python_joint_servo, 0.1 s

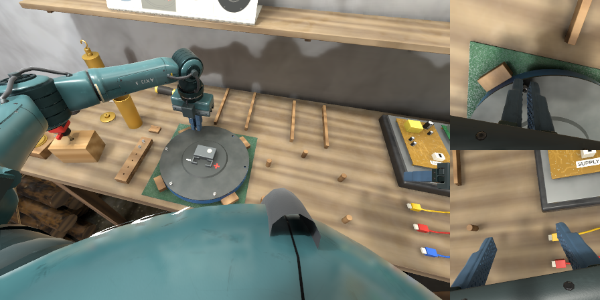R joints 77 91 -89 128 -116 56 40, 412 -364 133, 49 4 -87, 9 -100 0, 76. L joints 69 39 -80 83 -106 85 43, 517 216 45, 0 1 -100, -1 -100 0, 8. Torso joints 396. Base. Head 14 53. Camera 101 18 515, 58 15 -80, 24 -97 0
right.servo_j([1.343, 1.587, -1.559, 2.237, -2.030, 0.980, 0.698])
right.gripper.move(0.076)
left.servo_j([1.207, 0.676, -1.392, 1.456, -1.848, 1.491, 0.754])
left.gripper.move(0.008)
torso.move(0.396)
base.move(0.000, 0.000, 0.000)
head.move(0.244, 0.925)

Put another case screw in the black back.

left.gripper.move(0.022)
